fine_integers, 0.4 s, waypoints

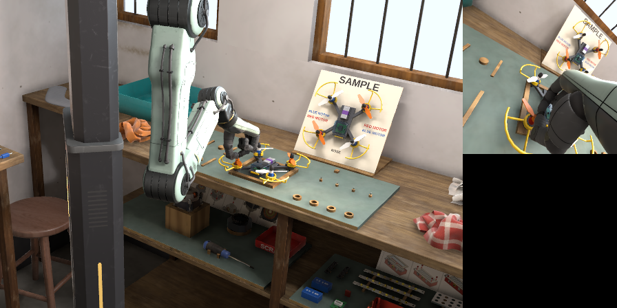R 348 302 65, 5 3 -100, 91 41 6, 0, tips 22 42 128, 25 67 131, 8 54 76, -13 51 68. Base. Camera -202 -1378 838, 27 88 -40, 96 -27 6
34807,30243,6529,16878,26129,829,0,2172,4161,12774,2458,6697,13057,845,5373,7579,-1346,5130,6772,0,0,0

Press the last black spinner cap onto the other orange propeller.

34670,30347,6299,16876,26126,822,0,2337,4865,12478,2583,5993,12662,847,5331,7553,-1343,5076,6797,0,-4,-1
